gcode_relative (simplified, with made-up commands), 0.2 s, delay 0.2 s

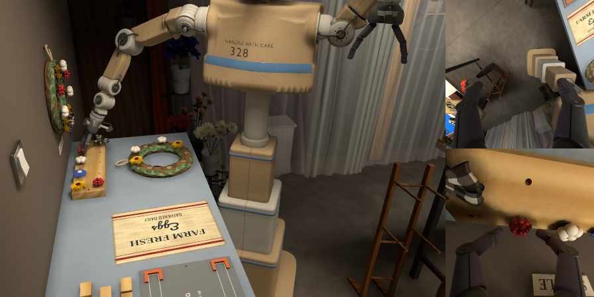R 155 -742 913, 28 -41 -87, 82 57 0, 57, tips 0 -37 145, 0 36 146. L 273 383 1443, 0 0 -100, 0 -100 0, 126, tips 0 75 146, 0 -74 147. Base. Camera 1487 226 1719, -86 -21 -46, -25 97 3

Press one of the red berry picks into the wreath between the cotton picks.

T1 G91 G1 X-0.4 Y0.3 Z1.0 A0.0 B0.0 C0.0 S56.5
